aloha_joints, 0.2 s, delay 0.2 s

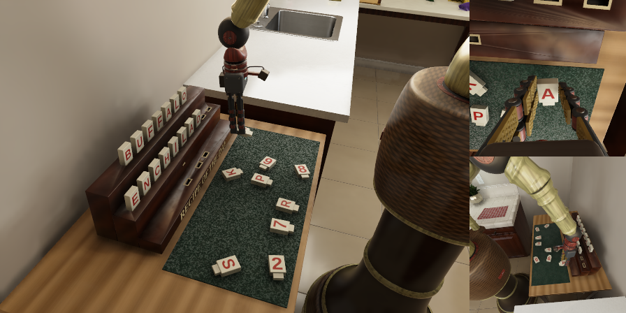R joints -20 45 20 87 -2 34 -3, 584 198 82, -9 -6 -99, 43 -90 2, 33. Torso joints 413. Camera 76 970 645, 45 -67 -60, -81 -59 5
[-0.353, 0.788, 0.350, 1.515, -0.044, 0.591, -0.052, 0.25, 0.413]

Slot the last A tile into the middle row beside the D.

[-0.348, 0.549, 0.504, 1.759, 0.031, -0.078, -0.081, 0.17, 0.413]
